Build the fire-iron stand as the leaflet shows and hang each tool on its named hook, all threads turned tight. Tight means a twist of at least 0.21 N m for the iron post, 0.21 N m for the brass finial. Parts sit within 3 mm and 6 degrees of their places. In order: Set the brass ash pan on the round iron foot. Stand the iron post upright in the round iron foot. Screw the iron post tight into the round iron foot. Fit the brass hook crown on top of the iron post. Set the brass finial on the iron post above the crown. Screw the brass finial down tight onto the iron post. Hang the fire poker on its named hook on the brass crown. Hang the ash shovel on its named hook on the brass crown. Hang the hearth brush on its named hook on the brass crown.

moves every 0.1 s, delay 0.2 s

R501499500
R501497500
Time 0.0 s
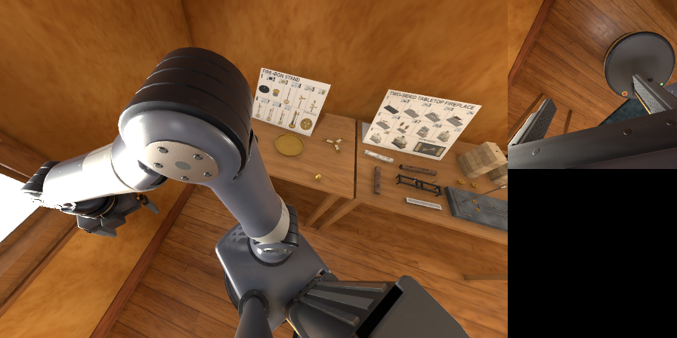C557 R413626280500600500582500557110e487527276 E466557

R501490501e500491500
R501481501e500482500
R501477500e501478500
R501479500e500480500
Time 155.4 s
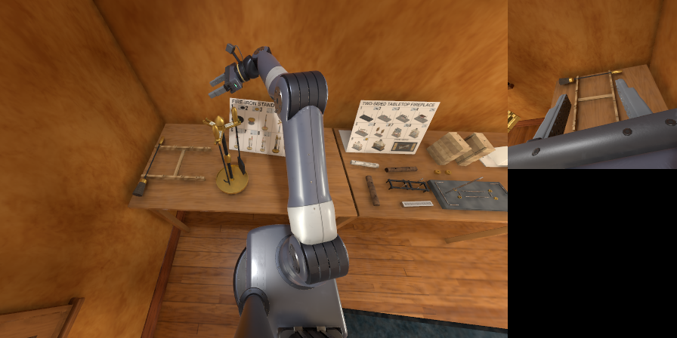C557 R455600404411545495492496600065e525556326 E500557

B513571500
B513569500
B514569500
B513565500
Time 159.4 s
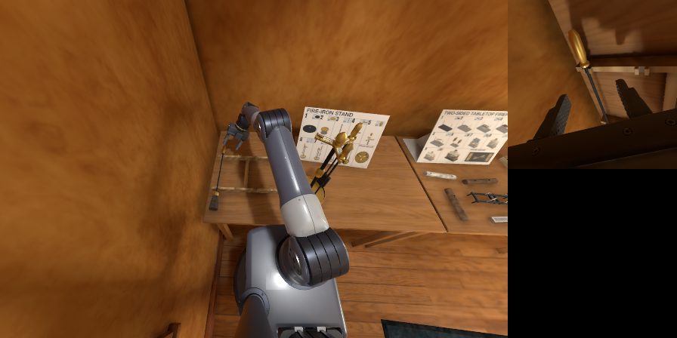C557 R466682399451584476587550496065e515592342 E500557

R500499499500500500465
R498502495
R495506490
R490511483
R486516476500499500500
R484519474
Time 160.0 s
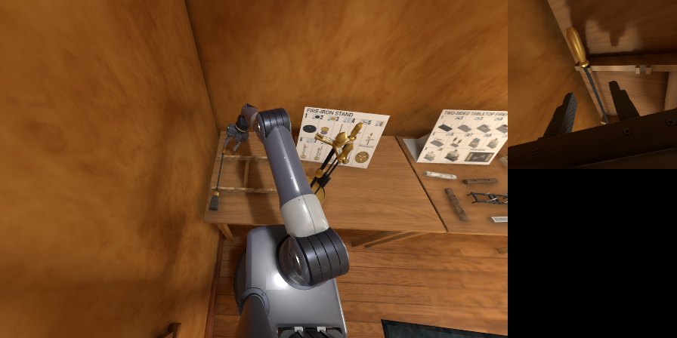C557 R464684397451584476587550496038e513590341 E500557

R484519475500499500500
R486518480
R488518487
R490517491
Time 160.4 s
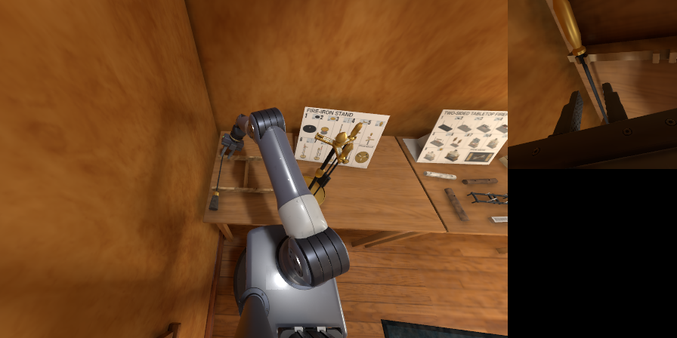C557 R456694386451584476587550497030e508590340 E500557

R491515493
R493511495
R496507497
hold
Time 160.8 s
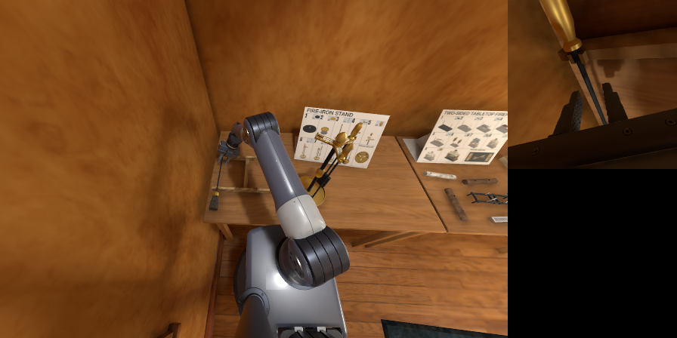C557 R452700383451584475587550497030e504595340 E500557

R501500499
hold
R501499499
hold
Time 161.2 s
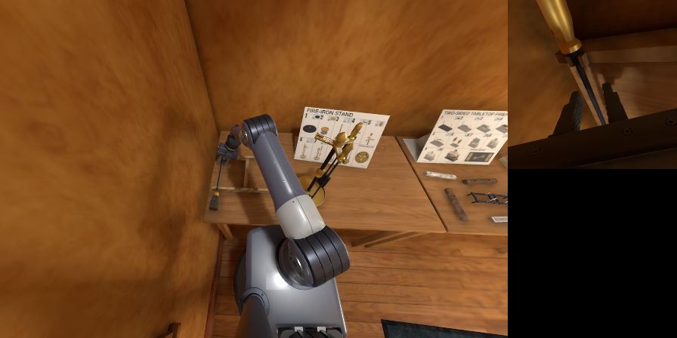C557 R451702382451584476587550497030e504596340 E500557

hold
R501498500
R501497501
hold
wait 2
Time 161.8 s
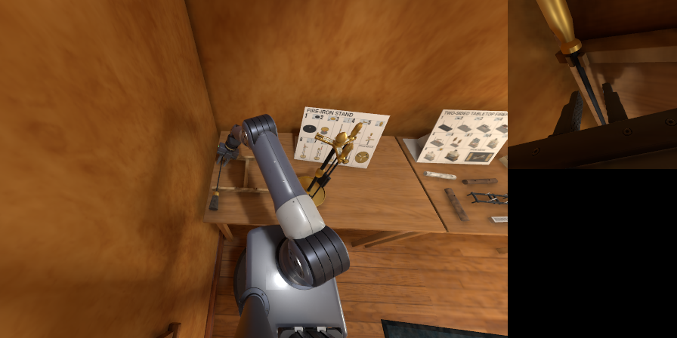C557 R451702383451584475587550497030e504596340 E500557

R500499499500500500470
hold
hold
hold
hold
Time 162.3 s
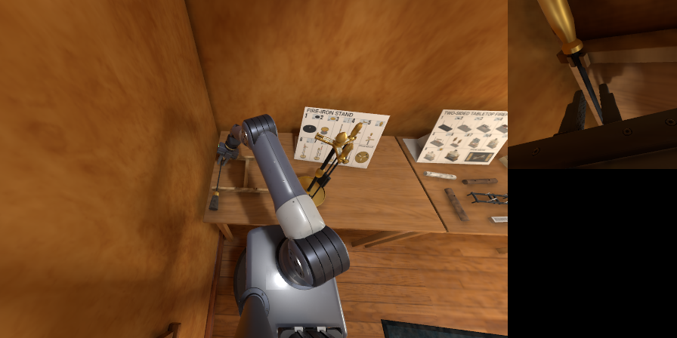C557 R451702383451584475587550497012e504596340 E500557

hold
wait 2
R501495499
R501489499
R502481499
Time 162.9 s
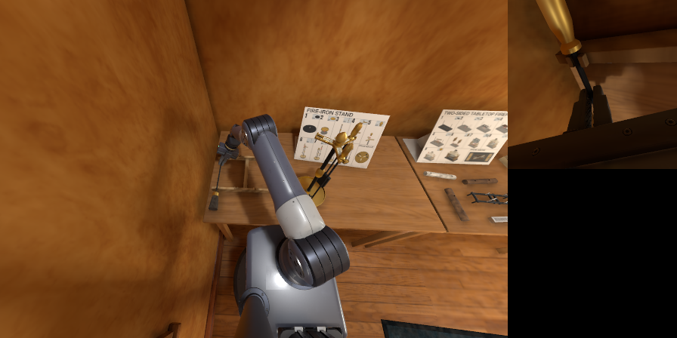C557 R451701383451584476587550497006e504595339 E500557

R505474499499501498500
R513468497497505493500
R523464495495509487500
R535462492493514479500
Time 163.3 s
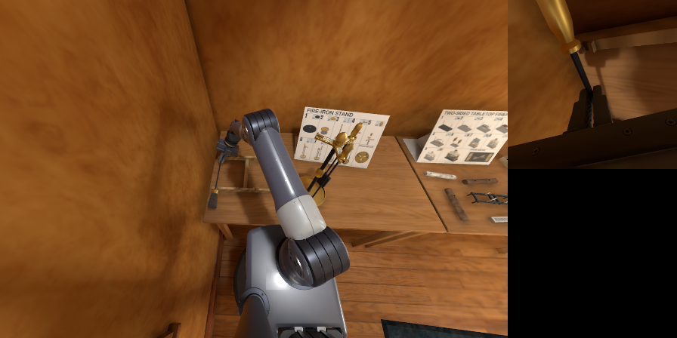C557 R455689382456587476590543491006e505586337 E500557

R545461490493519472500
R549459489496522469500
R551457488499524468500
R550457487502525468500
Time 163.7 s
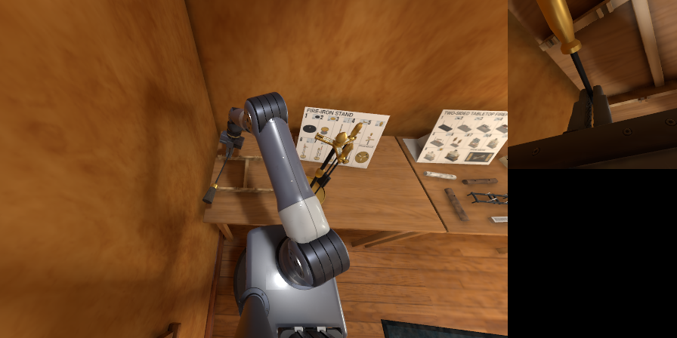C557 R474672378487597478592504461006e508568330 E500557

R552454487505526468500
R551455486508526469500
R553455485510526469500
R553457484512524469500
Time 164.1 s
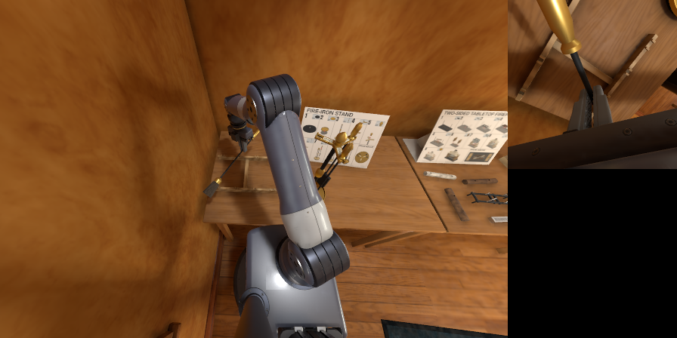C557 R496654373526596486563473427006e510553319 E500557

R554457482514523469500
R554459480515521469500
R554461479515519469500
R555462477515518467500
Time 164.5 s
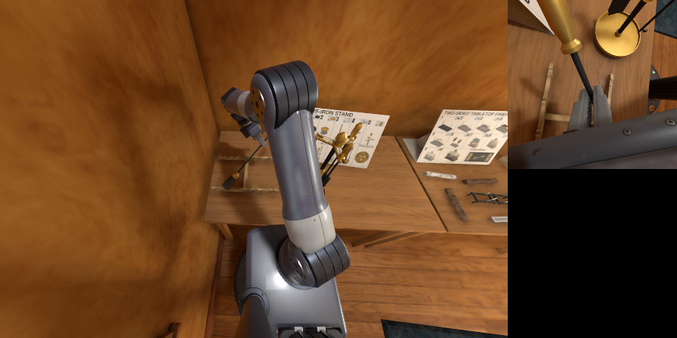C557 R516638366558581490525471408006e513544309 E500557

R554463476515516466500
R548467477513512468500
R541471478510509471500
R529479483507506478500
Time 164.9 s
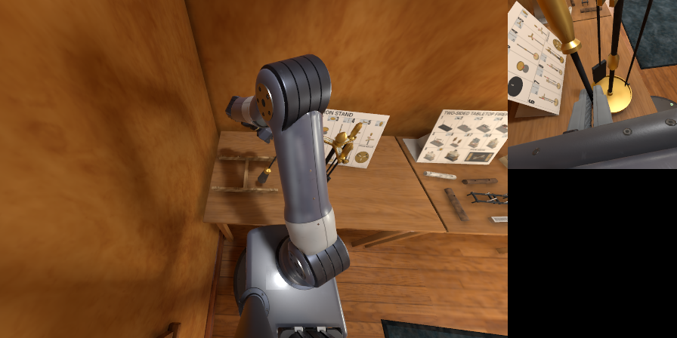C557 R541621356590542487490492401006e515540306 E500557

R518487489504504486500
R508494495501502494500
R503498498
R501499499
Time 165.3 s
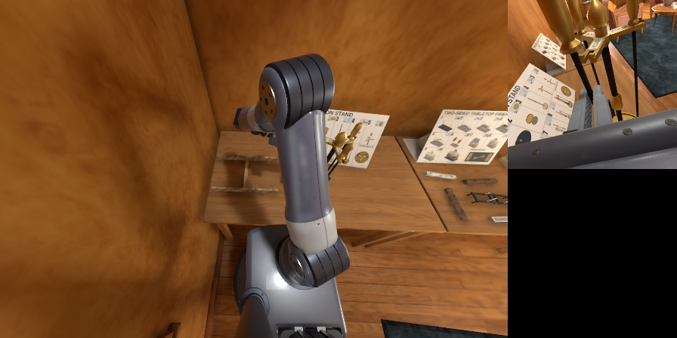C557 R548616352595526484484500401006e516541307 E500557

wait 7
R501500499
hold
R501500499
hold
